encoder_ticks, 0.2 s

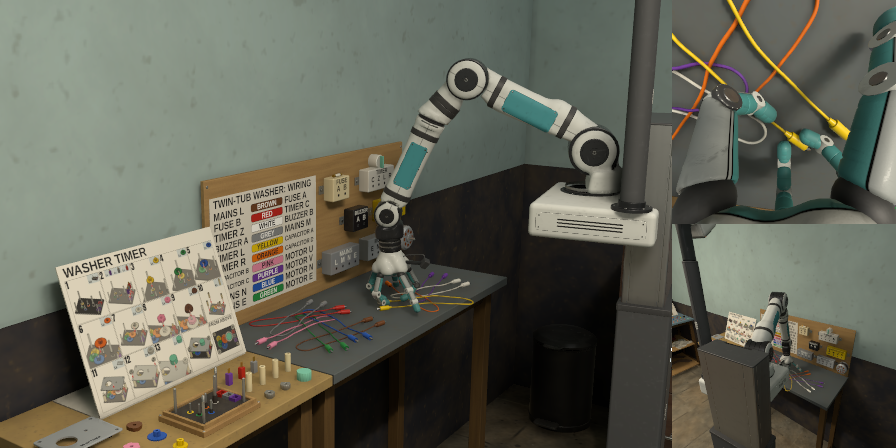R joints -12 55 101 -4 27 -20, 546 99 3, -6 -5 -100, 81 58 -7, 38, tips 0 -27 132, 113 -36 129, 16 22 133, -16 22 133, -113 -36 129. Torso joints 794. Base. Camera -255 2130 721, 42 -88 -22, -90 -43 0
1908,2678,3196,2003,2360,1822,38,0,-27,132,113,-36,129,16,22,133,-16,22,133,-113,-36,129,794,0,0,2048

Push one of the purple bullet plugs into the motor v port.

1909,2685,3194,2002,2354,1821,39,0,-27,132,112,-37,129,16,23,132,-16,23,133,-112,-37,129,794,0,0,2048
